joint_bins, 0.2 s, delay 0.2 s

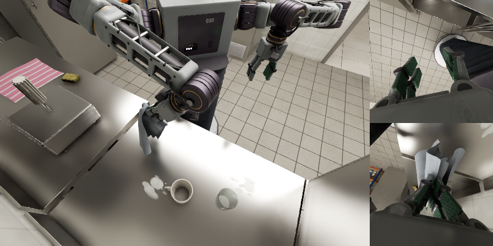R joints 132 30 -132 91 123 -114 -4, 499 -272 272, -43 -48 -76, 73 -68 1, 4. L joints 104 63 -80 133 110 -101 63, 371 190 250, 1 -1 -100, -18 -98 0, 62. Torso joints 328. Camera 847 -264 705, -55 15 -82, 24 97 2

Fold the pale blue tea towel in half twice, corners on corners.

138 147 128 144 125 151 130 0 128 128 128 128 128 128 128 142 128
